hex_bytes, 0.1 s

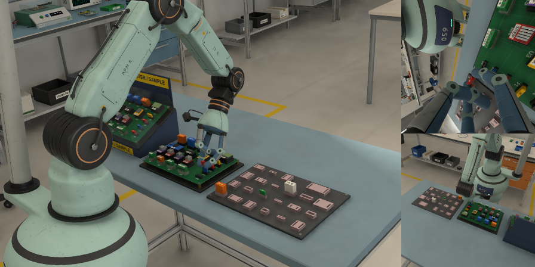R -59 667 1234, -37 75 -54, 70 61 36, 26, tips 0 29 103, 15 8 148, -16 8 148. Base. Camera 740, -4 43 90, 100 9 0

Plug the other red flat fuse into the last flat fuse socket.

8387F381185A831749EB2800800800800800800800800800800800800
